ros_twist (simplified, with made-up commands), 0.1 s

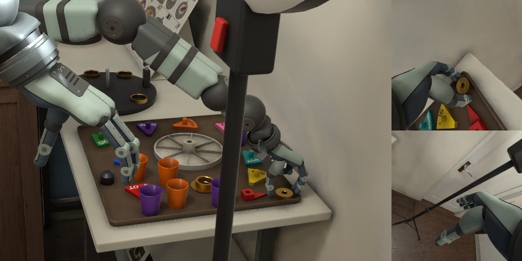R 426 -367 356, 0 0 -100, 100 0 0, 81, tips 13 -10 103, 18 89 104, 3 90 105, -11 90 102. L 698 180 25, -1 0 -100, -90 -44 1, 45, tips 13 -10 105, 20 -68 105, 5 -68 105, -9 -33 55. Base. Camera 583 -974 707, -6 90 -44, 99 9 6

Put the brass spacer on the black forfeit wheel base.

right_twist: {linear: {x: 0.000, y: 0.000, z: 0.000}, angular: {x: 0.00, y: 0.00, z: 0.00}}
right_gripper: {position: 0.081}
right_thumb: {thumb_x: 0.000, thumb_y: 0.000, thumb_z: 0.000}
right_index: {index_x: 0.000, index_y: 0.000, index_z: 0.000}
right_middle: {middle_x: 0.000, middle_y: 0.000, middle_z: 0.000}
right_ring: {ring_x: 0.000, ring_y: 0.000, ring_z: 0.000}
left_twist: {linear: {x: -0.015, y: -0.003, z: -0.014}, angular: {x: 0.00, y: 0.00, z: 0.00}}
left_gripper: {position: 0.045}
left_thumb: {thumb_x: 0.000, thumb_y: 0.000, thumb_z: 0.000}
left_index: {index_x: 0.000, index_y: 0.000, index_z: 0.000}
left_middle: {middle_x: 0.000, middle_y: 0.000, middle_z: 0.000}
left_ring: {ring_x: 0.000, ring_y: 0.000, ring_z: 0.000}
cmd_vel: {linear: {x: 0.000, y: 0.000}, angular: {z: 0.00}}
